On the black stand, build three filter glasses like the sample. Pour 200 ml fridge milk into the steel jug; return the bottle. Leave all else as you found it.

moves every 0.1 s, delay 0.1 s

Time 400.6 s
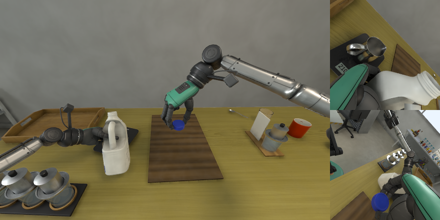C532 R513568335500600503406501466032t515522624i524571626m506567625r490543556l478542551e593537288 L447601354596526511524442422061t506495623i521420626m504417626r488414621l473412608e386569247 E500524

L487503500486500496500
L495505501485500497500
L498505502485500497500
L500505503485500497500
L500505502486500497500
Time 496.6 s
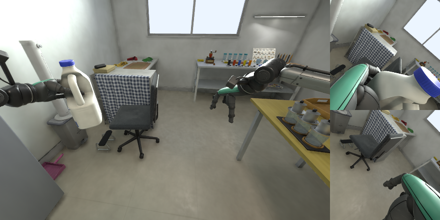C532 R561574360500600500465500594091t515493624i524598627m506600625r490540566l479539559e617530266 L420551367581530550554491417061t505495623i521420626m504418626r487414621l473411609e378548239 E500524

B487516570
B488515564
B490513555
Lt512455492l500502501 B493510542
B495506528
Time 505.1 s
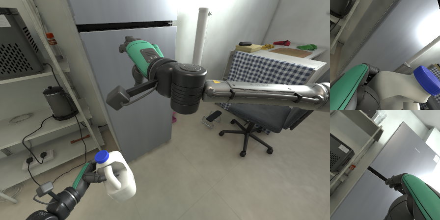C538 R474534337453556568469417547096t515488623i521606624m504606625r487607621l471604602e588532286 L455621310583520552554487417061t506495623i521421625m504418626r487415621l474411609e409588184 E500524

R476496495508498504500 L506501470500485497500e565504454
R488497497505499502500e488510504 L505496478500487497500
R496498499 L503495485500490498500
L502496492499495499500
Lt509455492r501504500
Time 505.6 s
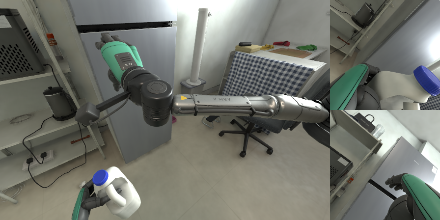C538 R464533337449547572473412538096t515488623i521606624m504606625r487607621l471604602e582537289 L456622299569518570572487432061t506495623i521421625m504418626r487415621l474411609e434589169 E500524

hold
L501497500500500498500
hold
hold
hold
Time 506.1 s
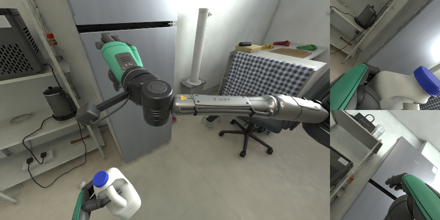C538 R465533337449547572473412538096t515488623i521606624m504606625r487607621l471604602e582537289 L457621299569517570572487432061t506495623i521421625m504418626r488415621l474411609e434589168 E500524

hold
L499498499
R500499499 L498498500
hold
hold
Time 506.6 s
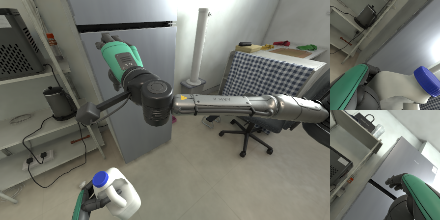C538 R465533337449547572473412538096t515488623i521606624m504606625r487607621l471604602e582537289 L456622299569517570572487432061t506495623i521421625m504418626r488415621l474411609e433589169 E500524

hold
R500499499
hold
hold
hold
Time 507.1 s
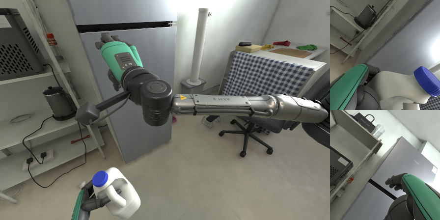C538 R464533337449547572473412538096t515488623i521606624m504606625r487607621l471604602e582537289 L456622299569517570572487432061t506495623i521421625m504418626r488415621l474411609e433589169 E500524

hold
hold
hold
hold
hold
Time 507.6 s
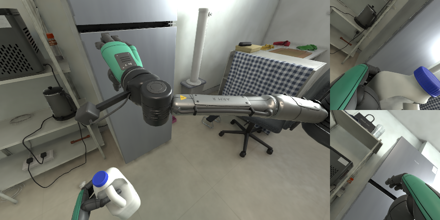C538 R464533337449547572473412538096t515488623i521606624m504606625r487607621l471604602e582537289 L456622299569517570572487432061t505495623i521421625m504418626r488415621l474411609e433589169 E500524

hold
hold
hold
hold
hold
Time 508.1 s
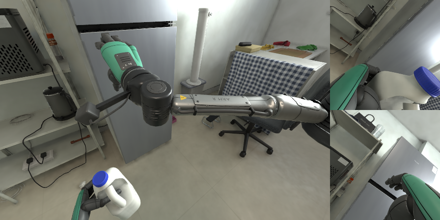C538 R464533337449547572473412538096t515488623i521606624m504606625r487607621l471604602e582537289 L456622299569517570572487432061t505495623i521421625m504418626r488415621l474411609e433589169 E500524

hold
hold
Lt511455492l499502501
hold
hold
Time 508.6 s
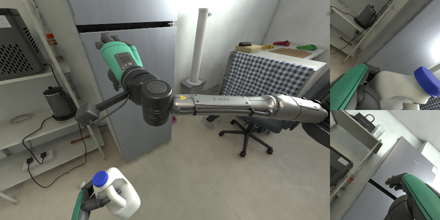C538 R464533337449547572473412538096t515488623i521606624m504606625r487607621l471604602e582537289 L456622299569517570572487432061t505495623i521421625m504418626r488415621l474411609e433589169 E500524

hold
hold
hold
hold
hold
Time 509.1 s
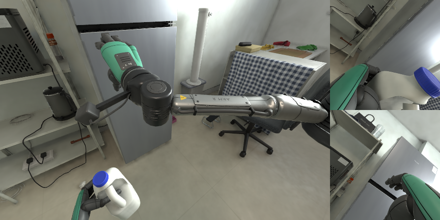C538 R464533337449547572473412538096t515488623i521606624m504606625r487607621l471604602e582537289 L456622299569517570572487432061t505495623i521421625m504418626r488414621l473411609e433589169 E500524

hold
hold
hold
hold
hold
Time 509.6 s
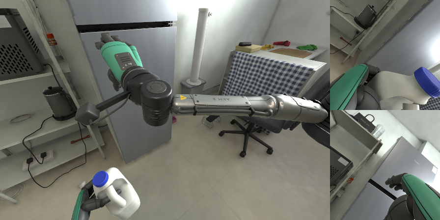C538 R464533337449547572473412538096t515488623i521606624m504606625r487607621l471604602e582537289 L456622299569517570572487432061t505495623i521421625m504418626r488414621l473411609e433589169 E500524

Lt513455492r499504500
hold
hold
hold
hold
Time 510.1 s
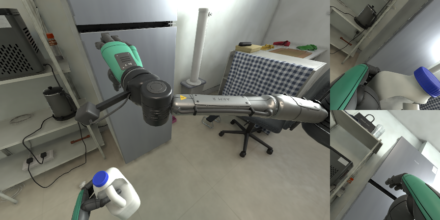C538 R464533337449547572473412538096t515488623i521606624m504606625r487607621l471604602e582537289 L456622299569517570572487432061t505495623i521420625m504418626r487414621l473411609e433589169 E500524

hold
B502501500
B508503500
B515506499
B522510499
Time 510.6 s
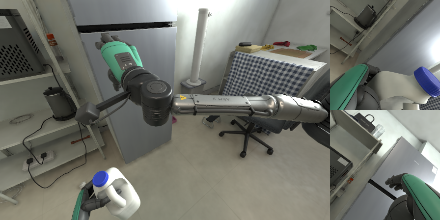C537 R464532337449547572473411538096t515488623i521606624m504606625r487607621l471604602e581537291 L456621300569517570572487432061t505495623i521420625m504418626r487414621l473411609e433589171 E500524

B529512499
B534514499
B537515498
B539517498
B541517498
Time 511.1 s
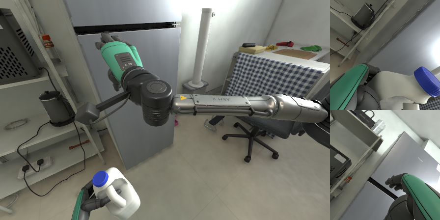C538 R464533337449547572473412538096t515488623i521606624m504606625r487607621l471604602e581537291 L456622299569517570572487432061t505495623i521420625m504418626r487414621l473411609e432589171 E500524

B541517498
B540517498
B538516499
B534514499
B528511499
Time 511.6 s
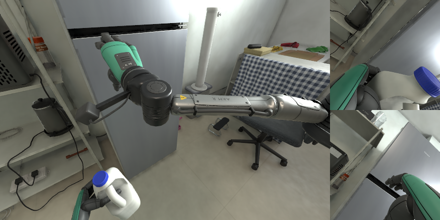C538 R464533337449547572473412538096t515488623i521606624m504606625r487607621l471604602e582537289 L456622299569517570572486432061t505495623i521420625m504418626r487414621l473411609e433589168 E500524

L501497498 B522509499
B515507499
B508504499
hold
hold
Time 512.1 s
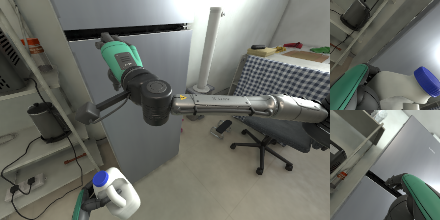C538 R464533337449547572472412538096t515488623i521606624m504606625r487607621l471604602e582537288 L456622299569517570572486432061t505495623i521420625m504418626r487414621l473411609e434589168 E500524

hold
hold
hold
hold
hold
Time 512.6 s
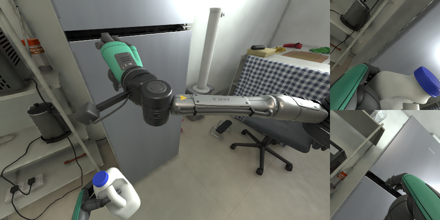C538 R464533337449547572473412538096t515488623i521606624m504606625r487607621l471604602e582537289 L456622299569517570572486432061t505495623i521420625m504418626r487414621l473411609e433589169 E500524

hold
hold
hold
hold
hold
